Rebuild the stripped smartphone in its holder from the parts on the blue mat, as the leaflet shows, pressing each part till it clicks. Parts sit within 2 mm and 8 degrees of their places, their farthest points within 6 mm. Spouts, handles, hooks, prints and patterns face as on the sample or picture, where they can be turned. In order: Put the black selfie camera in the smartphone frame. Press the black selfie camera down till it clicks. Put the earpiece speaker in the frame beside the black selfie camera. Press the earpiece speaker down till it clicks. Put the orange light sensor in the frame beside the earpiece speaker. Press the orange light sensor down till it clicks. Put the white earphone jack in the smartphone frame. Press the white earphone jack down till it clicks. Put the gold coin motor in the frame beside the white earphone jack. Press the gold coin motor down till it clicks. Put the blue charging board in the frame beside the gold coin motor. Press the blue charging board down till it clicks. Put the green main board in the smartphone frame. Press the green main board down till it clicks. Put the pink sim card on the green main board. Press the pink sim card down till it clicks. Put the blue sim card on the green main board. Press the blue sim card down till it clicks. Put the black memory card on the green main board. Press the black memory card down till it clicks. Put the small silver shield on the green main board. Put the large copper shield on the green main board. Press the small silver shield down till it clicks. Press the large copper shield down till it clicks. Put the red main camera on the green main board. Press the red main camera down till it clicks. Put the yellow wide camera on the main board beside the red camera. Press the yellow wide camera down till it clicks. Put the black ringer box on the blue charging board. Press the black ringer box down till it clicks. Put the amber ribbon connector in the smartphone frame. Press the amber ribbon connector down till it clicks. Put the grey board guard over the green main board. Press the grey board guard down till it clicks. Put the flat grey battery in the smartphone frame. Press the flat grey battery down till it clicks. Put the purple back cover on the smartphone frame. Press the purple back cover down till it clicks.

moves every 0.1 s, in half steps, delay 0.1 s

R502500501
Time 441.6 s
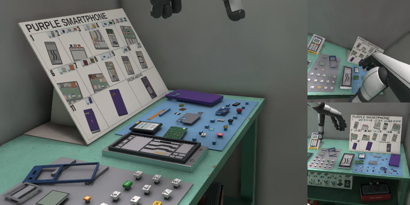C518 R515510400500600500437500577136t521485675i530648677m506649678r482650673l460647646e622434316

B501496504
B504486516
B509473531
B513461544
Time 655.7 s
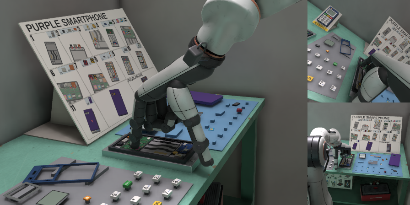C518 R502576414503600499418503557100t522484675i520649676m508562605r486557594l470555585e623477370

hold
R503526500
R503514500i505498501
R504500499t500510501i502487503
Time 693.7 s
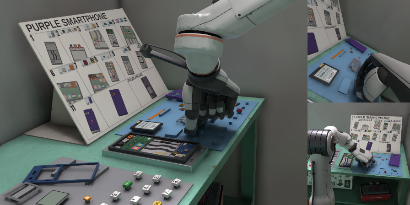C518 R520585458485598510546498589001t524553654i525588656m509561600r486557589l470557580e604480379

R500498497496500501500t500495500i499503499m500500501r500500501l500500501
R497496494493500504500t500488501i498510499m500500503r500500502l500500502
R496494493490500504500t499483501i497517500r500500503l500500502
R499494493490500504500t499484502i496519505m499500504r500500503l500500502
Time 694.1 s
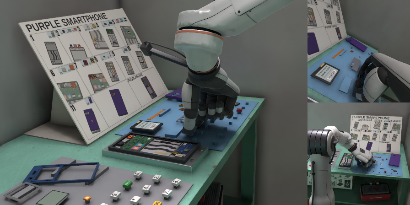C518 R519585456483598507546502589011t524545654i524594656m509561602r486557591l469557582e604480379

R499494493490500504500t500489501i497515505
R499494493490500504500t500495500i498508505l501499502
R497500491i498505503r500500501
R497504491t500500499i499502503
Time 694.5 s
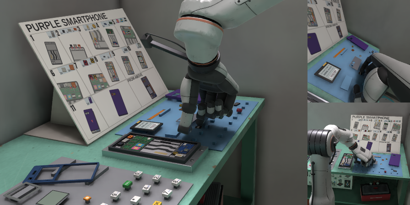C518 R518583455480598500546509588033t523532655i522610660m508561605r486557593l470556584e606480379

R497506489i499500502
R497508489i500497502
Ri500495501
Ri500494501
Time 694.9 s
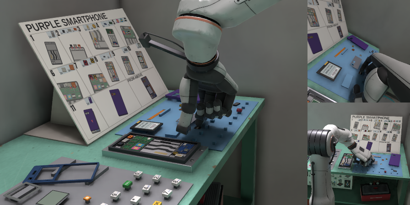C518 R518583453481598501546508588032t523532654i521610662m508561605r486557594l470556584e605480379

R502508496i500495500
Ri500495500
R500504494
R499500493t499498504i499499504
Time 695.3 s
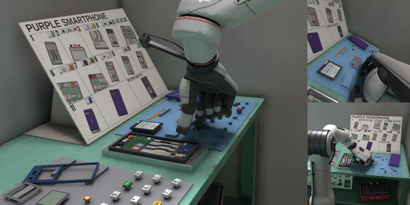C518 R518583453481598500546509588029t523532655i522603661m508561605r486557594l470556584e605480379

R497498494t499498503i499501504
Ri499502504
R499500496
R497498494t499498504i499504505
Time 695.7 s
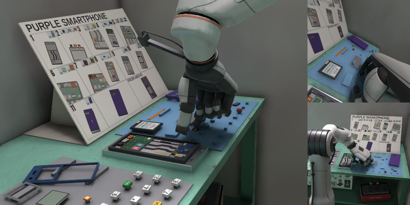C518 R517582452481598500546509588031t522530658i522604665m508561605r486557594l470556584e606480379

Ri499504504
R500502497
R499502496
R499498493t500499502i500506504
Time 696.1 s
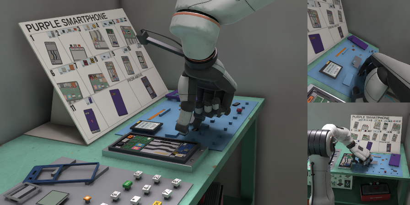C518 R517581451481598500546509588034t521528662i521606668m508561605r486557594l470556584e606480378

Ri500505504
R500500497t500499502i500504503
R499500496t500499501i500504502
R497498494t500499503i501506504
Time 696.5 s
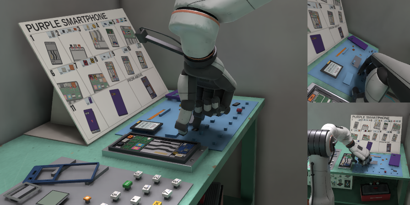C518 R516580450481598500546509588037t522527664i521610672m508561605r486557594l470556584e606480378

Rt500499503i501505504
Rt500498503
hold
hold
R501498501499494501500t500505492i500495491
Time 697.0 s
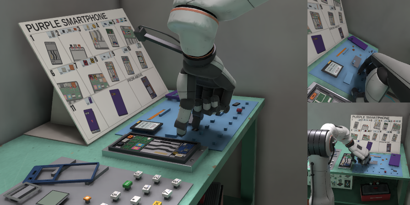C518 R516579450481598500546509588040t522525667i521612675m508561605r486557594l470556584e606480378

R503492503499486501500t502511487i502489481
R504488504500476503500t502511489i502488483
R504488504503470503500t502509494i502490490
R506490506503468503500t501506498i501490498
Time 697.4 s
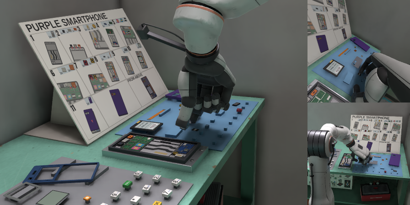C518 R516578450480598498537509592025t523535656i523601659m508561605r486557594l470556584e609479377

R507490507501468501500i501489500
R507490507503468503500i500495500
R507492507504468502500t500503500i500496499
R507494507504468502500t500502500i500497499m500501501
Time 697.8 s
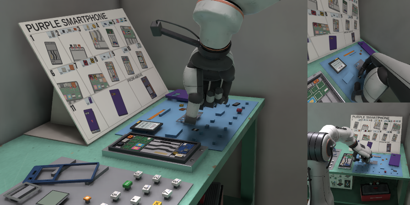C518 R517576452480598495510507599014t524541654i524590657m508561605r486557594l470556584e617477374

R507496510503468503500t500502500
R507496510503468503500t500503500i500498500
R507496510504468502500t500501499i500498499m500501500
R507498507504468502500t501506498i502492497m500500496r500500497l500500497
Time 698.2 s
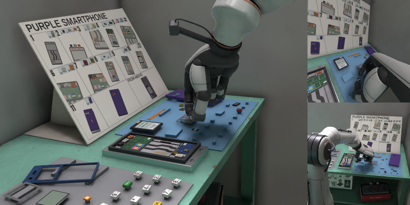C518 R518575453481598492484505599010t524544654i525589657m509562605r486557594l470556584e621477372

R505498509503468500500t500499500i500499500m500501500r499500500l500500501
R505498509503470500500t501505499i501495499m500500499r500500498l500500499
R507498510504468502500t500499502i499504502m500500503r500500502l500500502
R507500510504468502500
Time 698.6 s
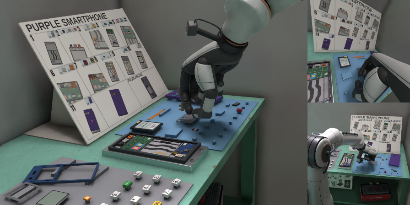C518 R519575455484598490463503593006t525546654i526585656m509562604r486557593l470555584e623477372

R505500509504468502500
R505500509504468502500
R507500510503470500500
R505500509504468499500
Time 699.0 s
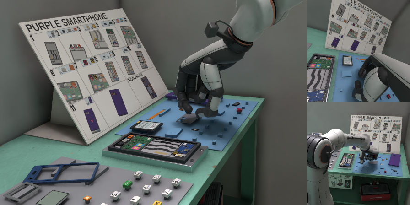C518 R520576457486598490441500581007t525546655i525588657m509562606r486557594l469556585e623477372

R504502507504468499500
R504504507504468502500
R505504509504468502500
R504508507503476500500
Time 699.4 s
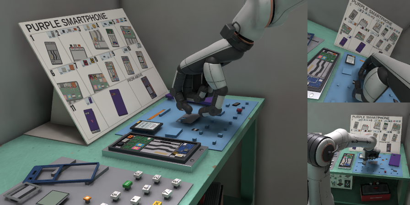C518 R521576459489599490424498565007t525546655i525588657m509562606r486557594l469556585e621477375

R504510504503484500500
hold
R503500500500498500500
R500498500
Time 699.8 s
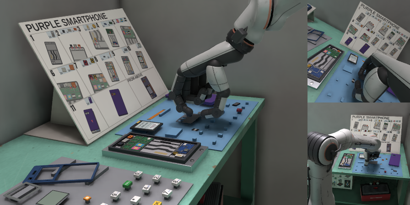C518 R522578460490599491416497554007t525546655i525588657m509562606r486557594l469556585e619478378

hold
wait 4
R501500499
hold
R501500499
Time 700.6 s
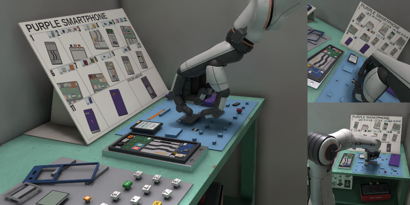C518 R522578460491599491416497554007t525546655i525588657m509562606r486557594l469556585e619478378

hold
hold
R499498499500486500500t500503500i500497500
R497498500500474500500t500505498i500496498m500500499r500500499l501500499
R497500503500468500500t500502500i500498500m500501500r499500500l501500500
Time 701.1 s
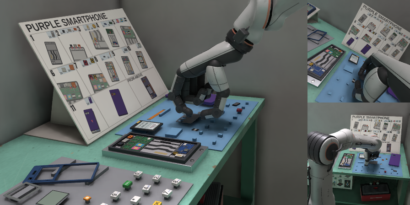C518 R522578460491599490412497548006t525547655i525587657m509562606r486557594l469556585e618478379

R496500501500464500500t500503498i501496498m500500499r500500499l501500499
R496498501499464501500t500507497i501493497m500500496r500500496l500500497
R497498500499464501500t500500499i500498500m500500501r501500500l501500500
R499500501497464500500t499497502i499502502r500500501l500500501
